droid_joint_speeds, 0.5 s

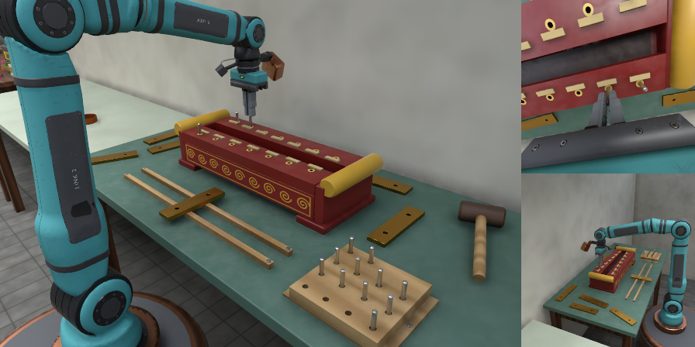R joints -11 -1 105 0 76 8, 629 112 921, 0 0 -100, -6 100 0, 7. Camera -94 -809 1280, 57 70 -43, 76 -65 -3

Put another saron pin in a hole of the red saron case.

[0.00, 0.02, 0.07, 0.00, -0.09, 0.00, 1.00]
